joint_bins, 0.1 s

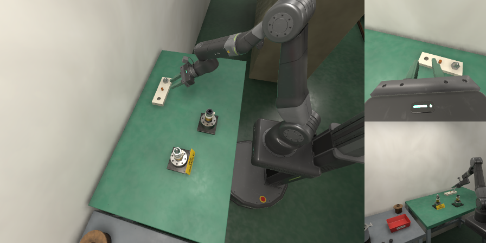R joints 25 39 84 79 38 73, 661 -149 1000, 80 29 -53, 37 -93 5, 34. Torso joints 467. Base. Camera 416 417 1683, 17 -45 -88, -96 -26 -6

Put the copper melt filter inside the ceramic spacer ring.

127 138 117 129 124 133 78 128 128 128 128
